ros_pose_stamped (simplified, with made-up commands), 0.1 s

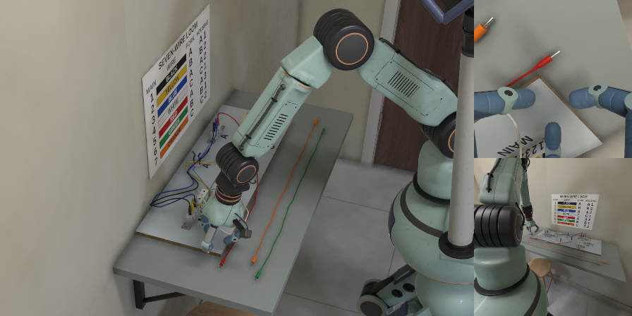R 445 295 51, 20 4 -98, 89 42 20, 39, tips 0 -28 133, 23 13 133, -23 13 133. Base. Camera -15 1445 1254, 26 -75 -61, -94 -35 2
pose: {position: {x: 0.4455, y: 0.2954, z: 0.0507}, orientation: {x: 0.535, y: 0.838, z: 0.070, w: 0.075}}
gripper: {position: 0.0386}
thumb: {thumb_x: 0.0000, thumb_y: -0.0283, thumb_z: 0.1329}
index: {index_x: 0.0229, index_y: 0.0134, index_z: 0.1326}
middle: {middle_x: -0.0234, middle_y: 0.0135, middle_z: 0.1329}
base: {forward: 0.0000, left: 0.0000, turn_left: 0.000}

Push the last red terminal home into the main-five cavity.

pose: {position: {x: 0.4353, y: 0.3000, z: 0.0474}, orientation: {x: 0.400, y: 0.915, z: 0.033, w: 0.033}}
gripper: {position: 0.0308}
thumb: {thumb_x: 0.0000, thumb_y: -0.0259, thumb_z: 0.1327}
index: {index_x: 0.0183, index_y: 0.0104, index_z: 0.1327}
middle: {middle_x: -0.0184, middle_y: 0.0105, middle_z: 0.1330}
